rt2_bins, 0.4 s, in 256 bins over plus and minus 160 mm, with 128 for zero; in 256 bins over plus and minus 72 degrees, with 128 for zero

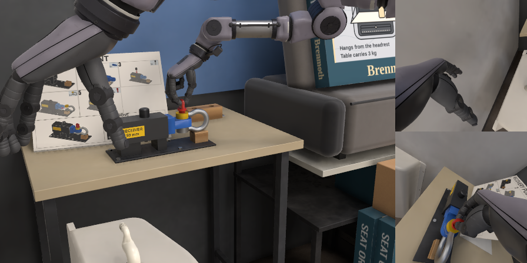R 417 -349 140, -1 1 -100, 94 33 -1, 4, tips 15 39 123, 21 56 124, 5 58 124, -11 40 62, -27 38 56. L 443 450 278, 0 0 -100, -100 0 0, 96, tips 15 12 123, 26 -105 124, 5 -106 125, -16 -106 122, -40 -102 103. Base. Camera 256 891 421, 9 -95 -29, -100 -9 -2

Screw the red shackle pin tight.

0 130 128 128 128 128 48 255 128 125 131 128 129 129 128 128 128 128 129 125 128 129 126 128 128 128 128 128 128 0 128 128 128 128 128 128 128 128 128 128 128 128 128 128 128 128 128 128
